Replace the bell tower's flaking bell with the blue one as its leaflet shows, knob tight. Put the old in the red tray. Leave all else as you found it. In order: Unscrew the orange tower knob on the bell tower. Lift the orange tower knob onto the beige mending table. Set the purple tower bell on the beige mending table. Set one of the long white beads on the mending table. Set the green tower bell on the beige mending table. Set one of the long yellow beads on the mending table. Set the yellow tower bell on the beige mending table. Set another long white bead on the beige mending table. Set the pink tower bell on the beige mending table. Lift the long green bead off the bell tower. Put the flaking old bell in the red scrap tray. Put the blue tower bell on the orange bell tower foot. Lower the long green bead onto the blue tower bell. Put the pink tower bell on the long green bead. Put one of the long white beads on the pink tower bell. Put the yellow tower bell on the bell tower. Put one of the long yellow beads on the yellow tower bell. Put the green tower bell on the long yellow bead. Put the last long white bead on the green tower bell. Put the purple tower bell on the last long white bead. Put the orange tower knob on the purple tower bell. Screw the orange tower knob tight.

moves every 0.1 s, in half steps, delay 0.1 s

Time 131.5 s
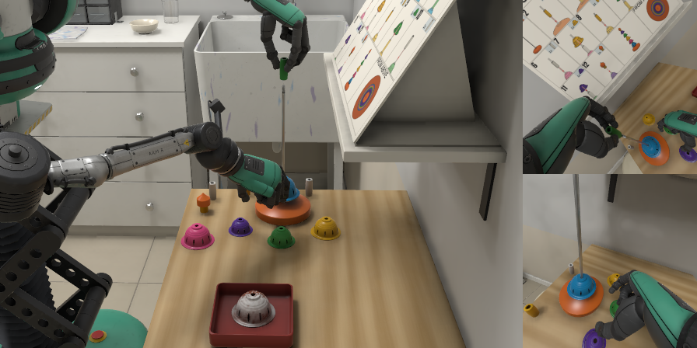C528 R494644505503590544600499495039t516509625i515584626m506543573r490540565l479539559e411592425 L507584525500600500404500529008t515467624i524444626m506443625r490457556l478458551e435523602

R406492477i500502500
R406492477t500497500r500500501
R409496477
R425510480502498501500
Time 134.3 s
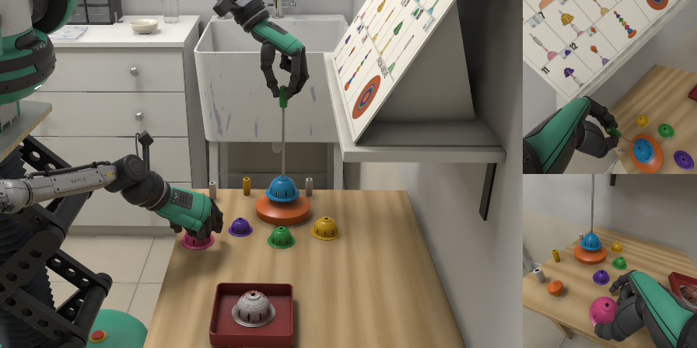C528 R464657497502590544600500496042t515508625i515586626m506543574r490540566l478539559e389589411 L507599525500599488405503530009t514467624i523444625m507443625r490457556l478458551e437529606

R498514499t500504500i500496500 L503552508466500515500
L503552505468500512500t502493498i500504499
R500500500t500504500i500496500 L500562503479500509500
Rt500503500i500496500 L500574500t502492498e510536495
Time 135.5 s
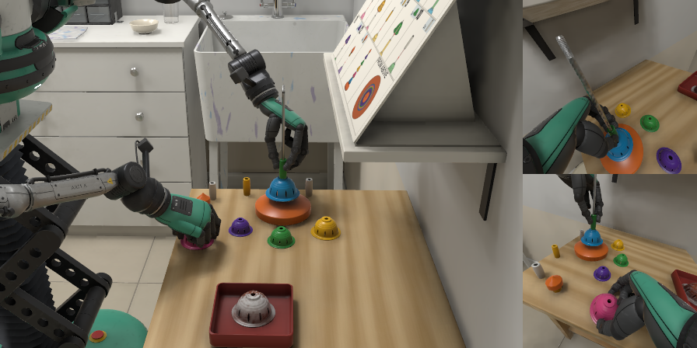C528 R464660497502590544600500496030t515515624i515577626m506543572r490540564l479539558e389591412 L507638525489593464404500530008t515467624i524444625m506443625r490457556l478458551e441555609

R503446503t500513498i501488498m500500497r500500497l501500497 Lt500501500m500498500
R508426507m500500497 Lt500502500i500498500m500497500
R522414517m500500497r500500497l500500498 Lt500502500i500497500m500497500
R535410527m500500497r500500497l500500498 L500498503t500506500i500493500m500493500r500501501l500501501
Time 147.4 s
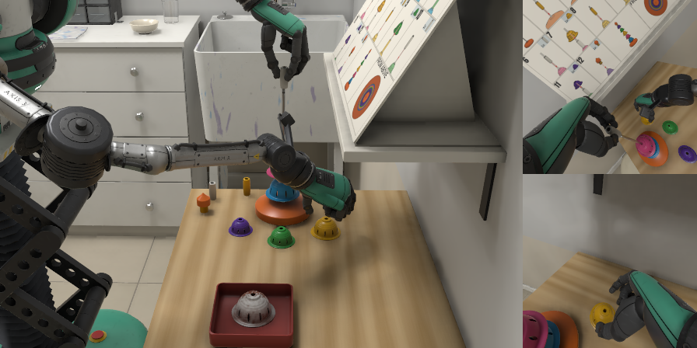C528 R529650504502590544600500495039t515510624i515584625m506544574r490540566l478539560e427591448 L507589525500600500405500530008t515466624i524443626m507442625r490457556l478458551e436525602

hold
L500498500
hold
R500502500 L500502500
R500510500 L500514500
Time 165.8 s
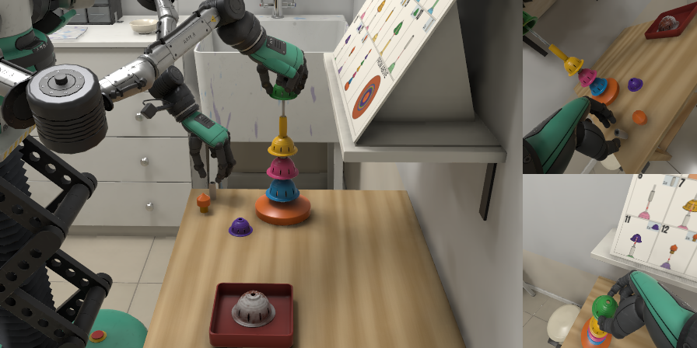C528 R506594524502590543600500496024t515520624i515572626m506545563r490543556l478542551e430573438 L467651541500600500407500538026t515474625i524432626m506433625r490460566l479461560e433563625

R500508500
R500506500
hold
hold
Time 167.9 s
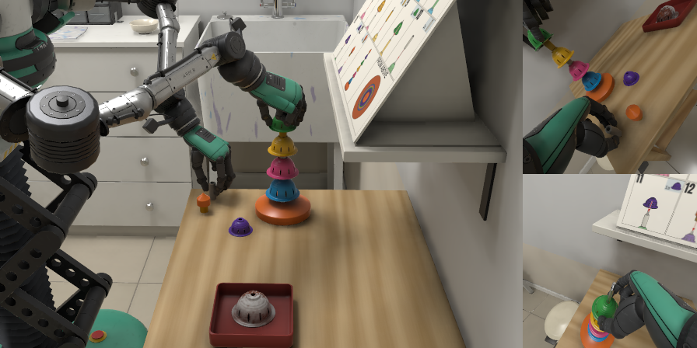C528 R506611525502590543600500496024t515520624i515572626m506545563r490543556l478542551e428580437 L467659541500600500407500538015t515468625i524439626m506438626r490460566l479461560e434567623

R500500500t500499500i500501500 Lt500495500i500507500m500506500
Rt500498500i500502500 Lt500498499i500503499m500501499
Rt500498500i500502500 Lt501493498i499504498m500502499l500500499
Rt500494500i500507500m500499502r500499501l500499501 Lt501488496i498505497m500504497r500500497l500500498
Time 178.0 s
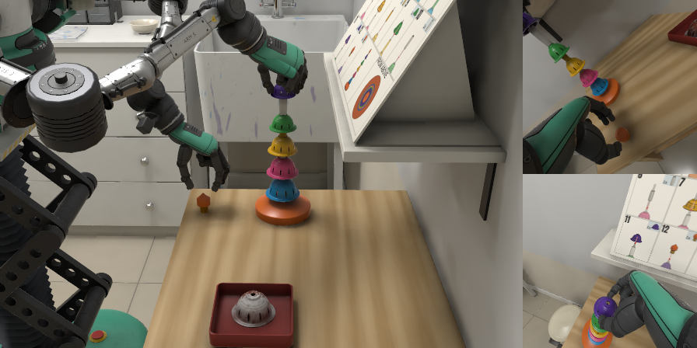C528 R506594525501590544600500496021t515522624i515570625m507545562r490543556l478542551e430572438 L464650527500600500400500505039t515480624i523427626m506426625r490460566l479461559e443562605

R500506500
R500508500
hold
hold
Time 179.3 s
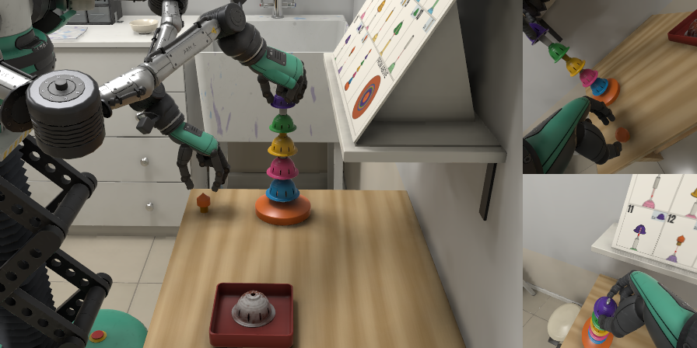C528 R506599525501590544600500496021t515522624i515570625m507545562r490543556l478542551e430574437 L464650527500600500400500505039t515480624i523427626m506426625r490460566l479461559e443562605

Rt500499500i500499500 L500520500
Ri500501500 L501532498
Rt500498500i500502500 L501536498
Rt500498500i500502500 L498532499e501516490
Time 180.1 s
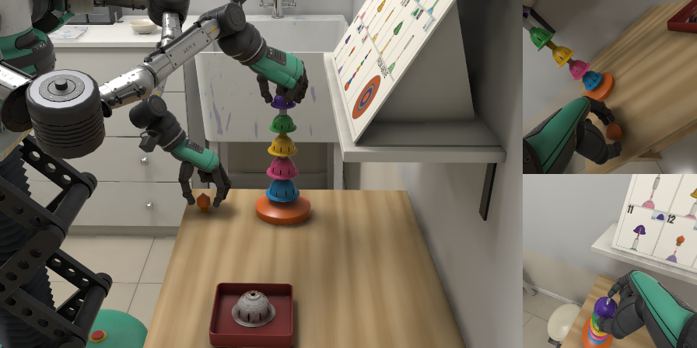C528 R506599525501590544600500496028t515517624i515575626m507545563r490543556l478542551e430574437 L464659527500600500400500504039t515480624i523427626m506426625r490460566l479461559e443568602

Rm500500506l500499504 Lt500497500i500503500m500502500
Rm500500505r500500503l500500503 Lt500495500i500506500m500505500
Rr500500502l500500502 Lt500495500
Rr500500502 Lt500496500i500506500m500505500
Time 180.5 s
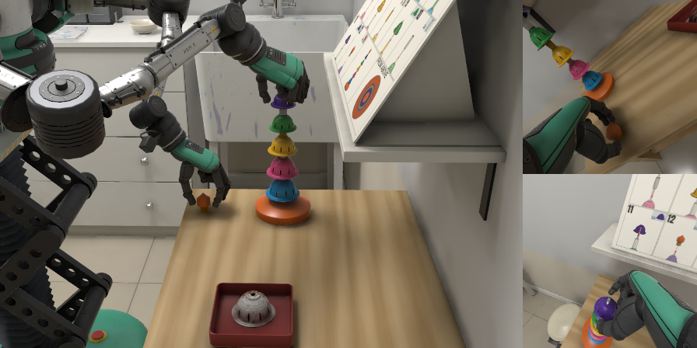C528 R506599525501590544600500496032t515514624i515579626m507544572r490541563l478540557e430574437 L464659527500600500400500504034t515478624i523429626m506428625r490460566l479461559e443568602

Lt500496500i500506500m500505500
Rr500500502l501500501 Lt500501500i500506500m500505500
Li500501499m500505500
Li500500499m500505500
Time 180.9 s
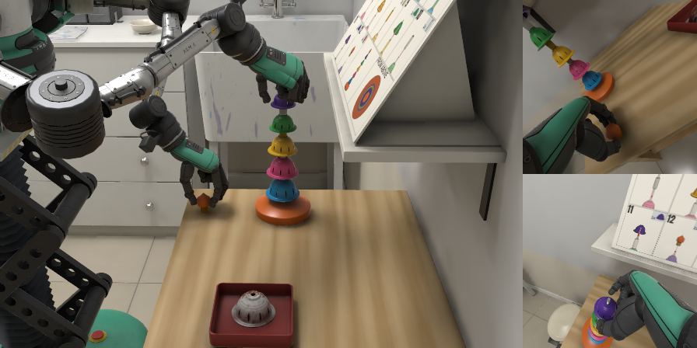C528 R506599525501590544600500496032t515514624i515579626m507543574r490541565l478540558e430574437 L464659527500600500400500504026t515475625i524435626m506435625r490460566l479461559e443568602

Rl500499501 Lm500505500
Rr500499500 Lt500495499i500503499m500501499
Lt501487498i499506499m500503498r500500498l500500498
Lt501481496i499509498m500506497r500500497
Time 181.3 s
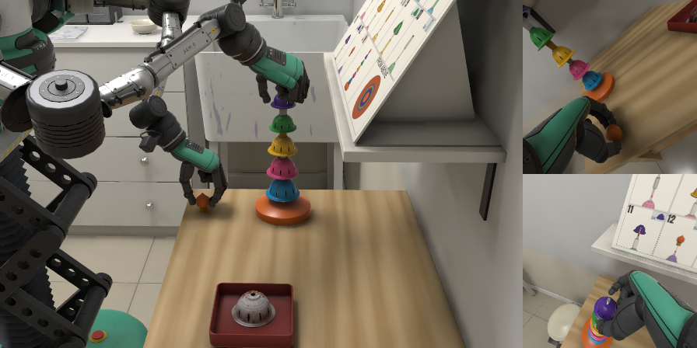C528 R506599525501590544600500496032t515514624i515579626m507543574r490541566l479539560e430574437 L464659527500600500400500504026t515477624i524436625m506438626r490460566l479461559e443568602

R500500497 Lt501484496i499507498l501500497
R499496486 Lt501487496i499507498r500500497
R498492472 Lt501487497r500500497l501499497
R498490451
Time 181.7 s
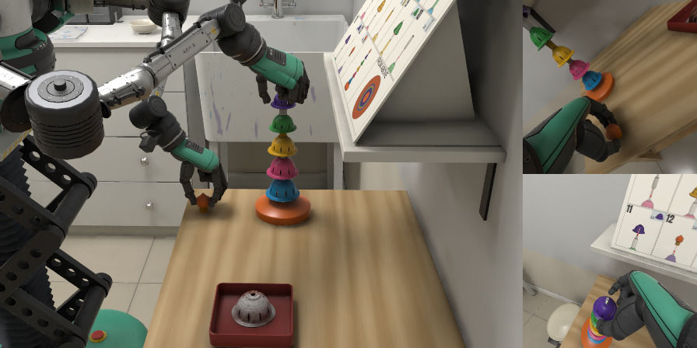C528 R506599524502590544600500496032t515514624i515579626m507543574r490540566l479539560e429574437 L464659527500600500400500504023t515475624i524437625m506437625r491460562l479461556e443568602

R496490438501502498500t500498500i500502500e473490455 Lr499500497l500500498
R493498444511506496500 Ll500500498
R491508458521510497500 Lr500499497l500500498
R490520472527512497500
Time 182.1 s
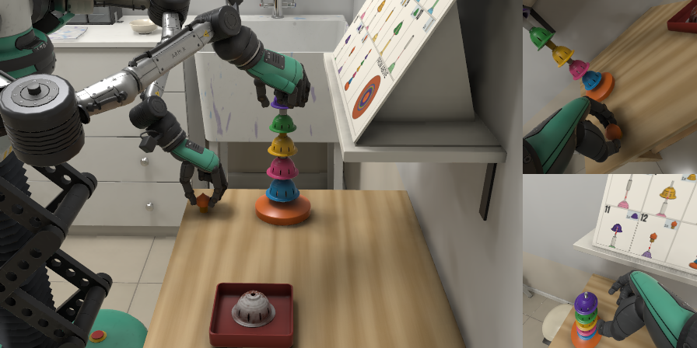C528 R505597512504588547600499494034t515513624i515581626m507543574r490540566l479539560e423574428 L464659527500600500400500504023t515475624i524437625m506437625r490460559l479460554e443568602

R489526485531514495500 L500498500r500499498l500499499
R490530494532516493500 L499486502
R489530498532514493500 L499468502
R489530504531514495500 L499444502r500499499l500499499e501466514
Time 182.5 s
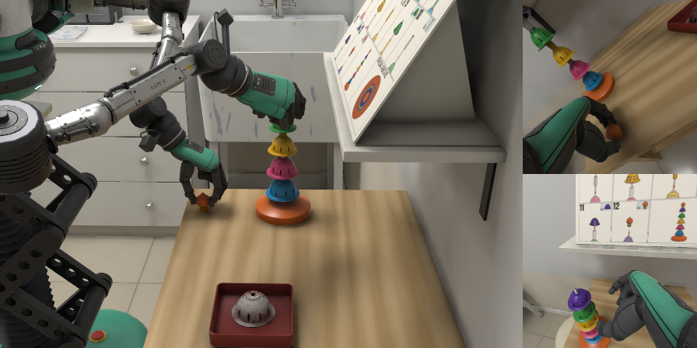C528 R504602509513576564598498483035t515512624i515581626m507543574r490540566l479539560e414580421 L464658527500600500400500504023t515475624i524437625m506437625r490459557l479459552e443567603

R491532508531514495500 L499422507500498500500e499452520
R497530521527512494500 L498410517500496500500t501485496r500499499e492448530
R503526537521510497500 L499404526500492500500t502483496i498508498m499507497r499499499e487446539
R511518549511506499500 L503404530500490500500t502481495i498509497m499508496e484448539
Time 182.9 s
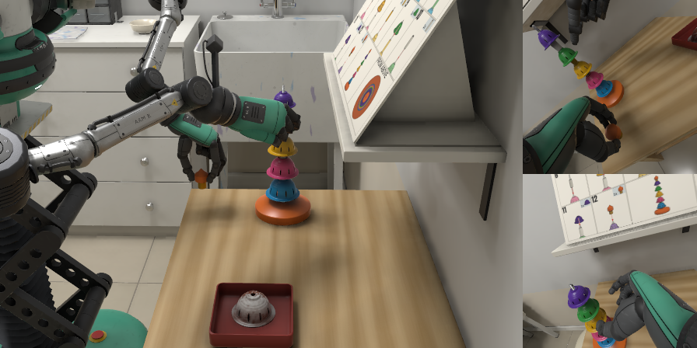C528 R503608511523559578596499473035t515512624i515581626m507543574r490540566l479539560e408589421 L464642529500600500400500503023t515475624i524437625m506437625r490458556l478458551e442558607

R515510550 L509404529502490501500i498510497m499509496e483450535
R513506543 L520404520502490501500e484452528
R509502532t500503500i500497500 L533406508502490501500i499510497e488456514
R504500517t500505500i500495500 L546410495502490501500e494460500
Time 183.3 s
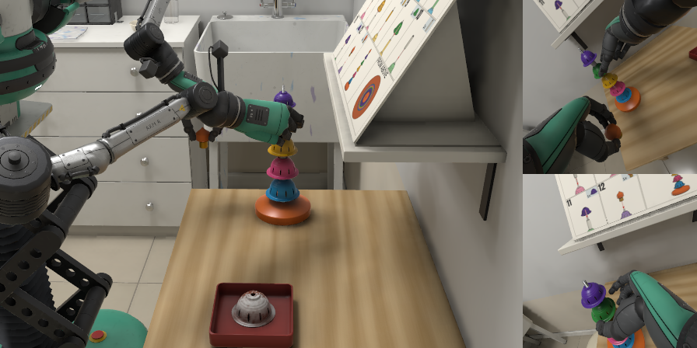C528 R505611522525555580596500470035t515512624i515581626m507543574r490540566l479539560e412595428 L466621534500600500400500495022t515475624i523437625m505438625r490457556l478458551e438547615

Rt500505500i500495500 L557416489500490500500t501484496i499509498m501507498e499464486
R500500500t500504500i500495500 L563420483500490500500t501487497i499507498m501505498e504466474
Rt500504500i500495500 L567424478500492500500
Rt500504500i500494500 L567428478500492500500
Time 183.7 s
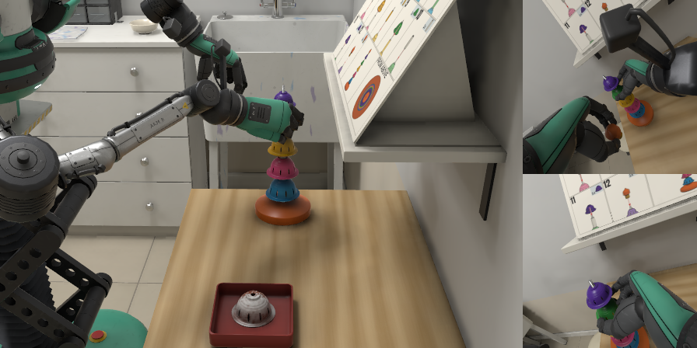C528 R506611524525555580595500470027t515517624i515576626m507543574r490540566l479539560e413595430 L478603532500600500401500488023t515475624i524437626m506437625r490457556l478458551e438539612

R500498500t500504500i500494500 L568426480500490500500
Ri500496499 L567428478500490500500
Rt500511498i501489497m500500498r500501498l500501498 L567432478500492497500e507478453
R500502500t501519496i502483495m500500497r500500497l501500497 L567450484500494497500t501486497m499507498e505484457
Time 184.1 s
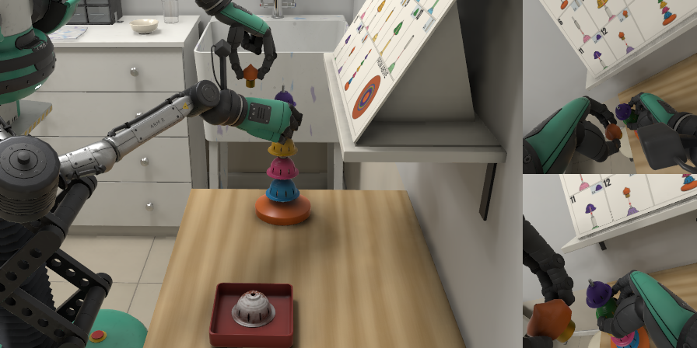C528 R506611524525555580595500470024t515518625i515572626m507543574r490540566l479539560e413596430 L493587527499600500402499481023t515475624i524437625m507437625r490457556l478458551e440535604

R500506500t502521495i503481495m500500497r500500497l501500497 L562472490t501484496i498509497m499507497e507494461
R500510500t502522495i503481495m500500497r500500497l501501497 L544498496t502482495i498510497m499508497
R498512499t501521495m500500497r500500497l501500498 L524516500500492497500t502481495
Ri502480495m500500497r500500497l500500498 L510518501498452499500t502484496i499508497m500507497
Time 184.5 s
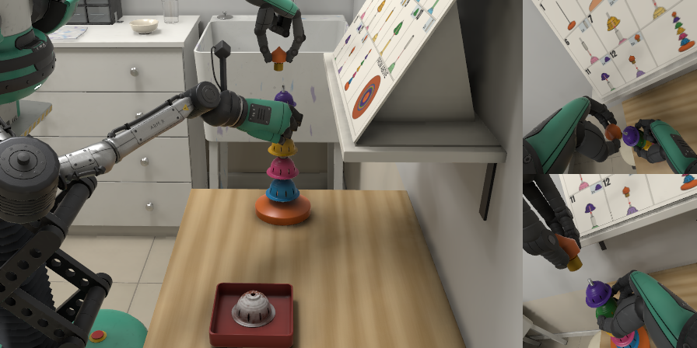C528 R506611524525554580595500470022t517520624i516571625m507543570r490540563l479539556e413596430 L506580525499600500402499478022t515475624i524437625m506438625r490457556l478458551e441533595

R500510500t499521495m500500497r500500497l500500498 L503506500498412499500t501487497i499507498m500505498
L501500498501394498500t501486497m500506498e501504392
Rt498520495m500500497r500501497l500501498 L498500499501398498500t501484496i498509497m500507497
L498500499501434498500t502482495i498510497m500508497
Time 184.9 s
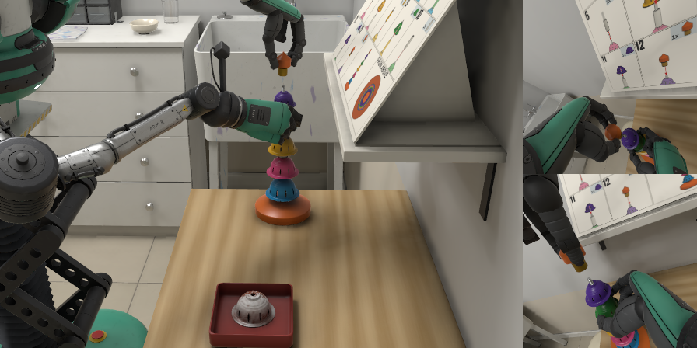C528 R506612524525554580595499470022t518520624i516571625m507543567r491540559l479540554e413596430 L507583525500600499428499431023t515475624i524437625m506437625r490457556l478458551e443535580

L499500502500476500500t502481495
Rm500501498r499501499l500501499
Lt501487497i499507498m500506498
hold
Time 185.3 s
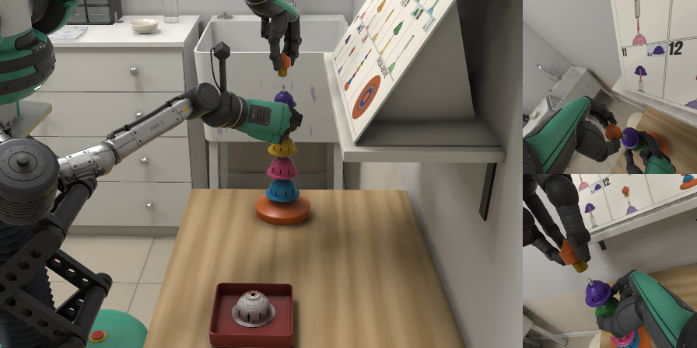C528 R506612524525554580595499470022t517520624i516571625m507544564r490541557l479541552e413596430 L507583525500600500451500413022t515475624i524437625m506437625r490457556l478458551e442537571

Rm500501499r500501499l500501499
L504500498
hold
L503500500
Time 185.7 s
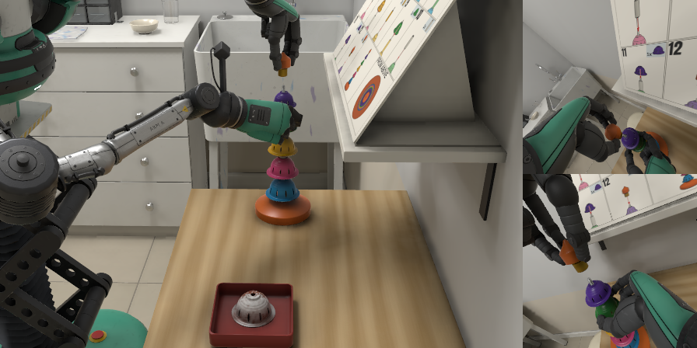C528 R506612524525554580595499470023t517520624i516571625m507545563r490542556l478542551e413596430 L507583525500600500451500413023t515475624i524437625m506437625r490457556l478458551e442537570

hold
hold
hold
L502508501
Rt497520495r500501500 L503518503
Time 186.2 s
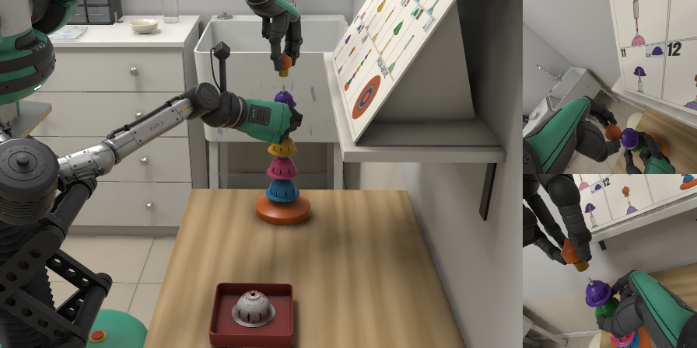C528 R506612524525554580595499470023t517520624i516571625m507545562r490542556l478542551e413596430 L507583525500600500451500413023t515475624i524437625m506437625r490457556l478458551e442537570

L503520503e506516502
L502518501e506522505
L502516501e503514505
L502512501
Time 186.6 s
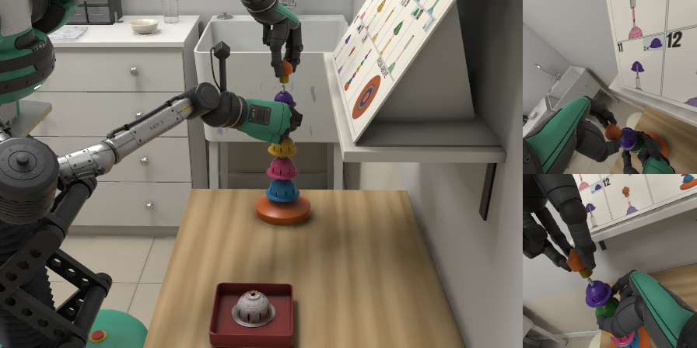C528 R506611524525554580595500470023t517520624i516571625m507545562r490543556l478542551e412596430 L507586525500600500451500413023t515475624i524437625m506437625r490457556l478458551e443540571

L500508500
L501508498
hold
hold
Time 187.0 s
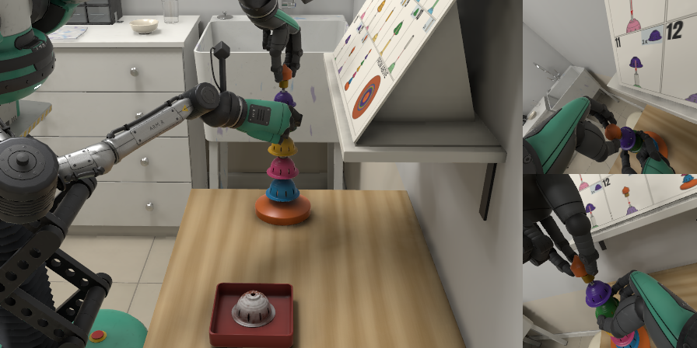C528 R506611524525554580595500470023t517520624i516571625m507545562r490543556l478542551e413596430 L507589525500600500451500413023t515475624i524437625m506437625r490457556l478458551e443541571

hold
L500504500t502483495i499510496m500508496
L498508499t502482495i498511496
Lt502481495
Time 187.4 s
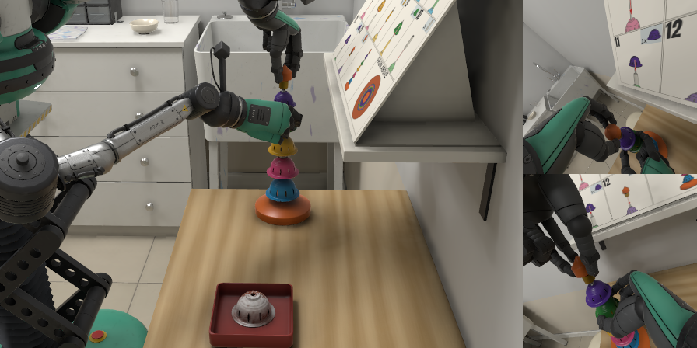C528 R506611524525554580595500470023t517520624i516571625m507545562r490543556l478542551e413596430 L507589525500600500451500413022t514475624i524437625m506437625r490457556l478458551e443541571

L501502498i498510497m500508497
Lt503479494i498512496m500510496
Lt503476493i498513496m500511496
L501500498500506500500t503473491i498515495m499513495
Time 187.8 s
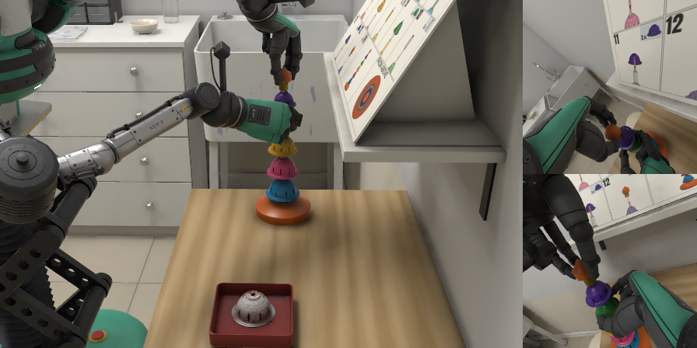C528 R506611524525554580595499470023t517520624i516571625m507545562r490543556l478542551e413596430 L507590525500600500451500413022t514474624i524437625m506437625r490457556l478458551e444542571

L503500497500542500500
L503502500500582500500
L502502501500600500500t504474491e499484605
L502502501502602501500
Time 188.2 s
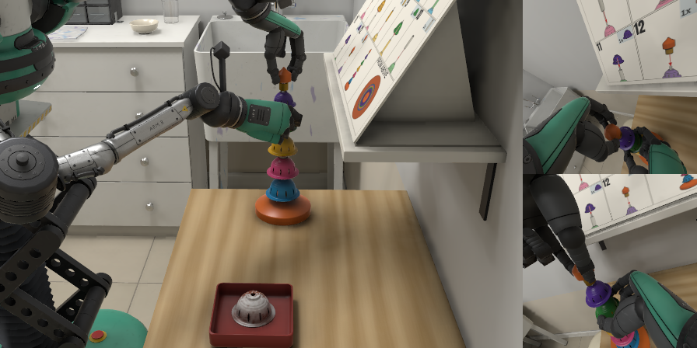C528 R506611524525554580595499470023t517520624i516571625m507545562r490543556l478542551e413596430 L507590525500600500420500440021t514474624i524438625m505438625r490457556l478458551e444540581

L503504500502602501500
L503504500499604502500
L502504501499604502500e485522575
L502504501500602500500
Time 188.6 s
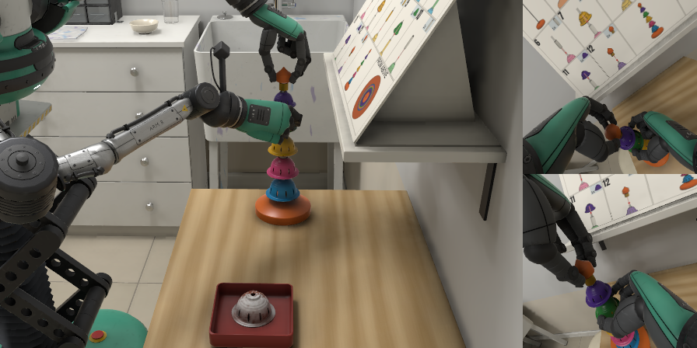C528 R506611524525554580595499470023t516520624i516571625m507545562r490543556l478542551e413596430 L507590525500600500401500514021t515474624i524438625m505438625r490457556l478458551e442542602

Rt496520495 L502504501500598500500
L500502503500594503500
L500502503500592503500
L503502503499594502500
